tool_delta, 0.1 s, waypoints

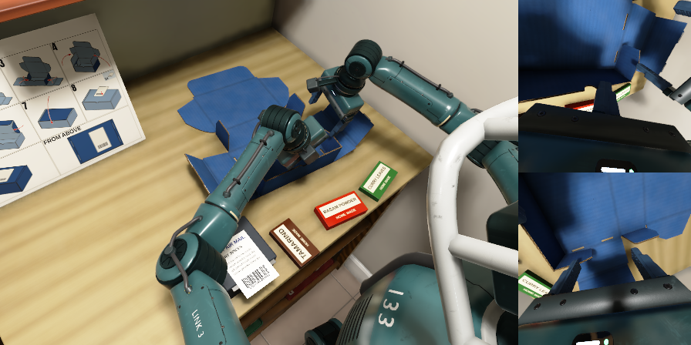R 248 665 676, -11 98 18, -49 -21 85, 92. L 210 673 550, 50 80 33, 68 -60 42, 0. Base. Camera 758, 10 80 59, 99 -13 0

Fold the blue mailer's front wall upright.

R505570515499499502499 L501492510502499499502 B500500500
